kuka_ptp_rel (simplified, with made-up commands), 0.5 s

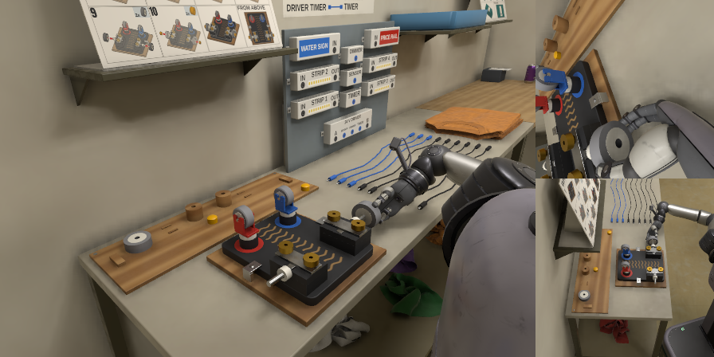R joints 118 138 70 101 -52 -85 61, 253 -408 48, 35 94 0, 47 -18 -87, 48, tips 12 7 105, 20 67 105, 5 68 105, -9 35 47. Torso joints 702. Base. Camera 154 268 426, 40 -82 -40, -91 -42 -5

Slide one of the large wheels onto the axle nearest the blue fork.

PTP_REL {A1 -0.44, A2 0.93, A3 -0.66, A4 3.92, A5 -0.44, A6 2.52, A7 1.78}
GRIP(33.6)
